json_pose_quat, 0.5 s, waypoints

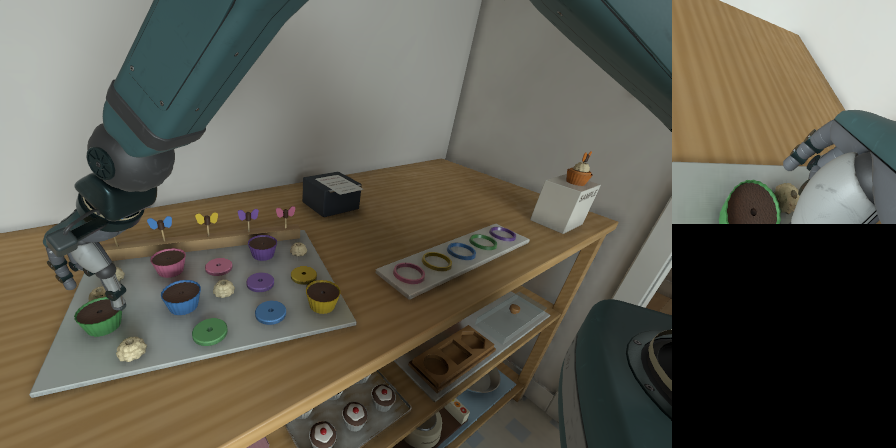R 706 74 893, 0 0 -100, 100 9 0, 52, tips 15 1 125, 15 92 125, 6 44 74. Base. Camera 268 265 1213, 36 -81 -47, -90 -44 7
{"arm": {"position": [0.706, 0.074, 0.893], "rotation": [0.000, 0.674, 0.738, 0.000], "gripper": 0.052, "thumb": [0.015, 0.001, 0.125], "index": [0.015, 0.092, 0.125], "middle": [0.006, 0.044, 0.074]}, "base": [0.000, 0.000, 0.000]}

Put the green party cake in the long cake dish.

{"arm": {"position": [0.706, 0.075, 0.860], "rotation": [0.000, 0.675, 0.737, 0.000], "gripper": 0.051, "thumb": [0.015, 0.001, 0.124], "middle": [0.006, 0.044, 0.075]}}
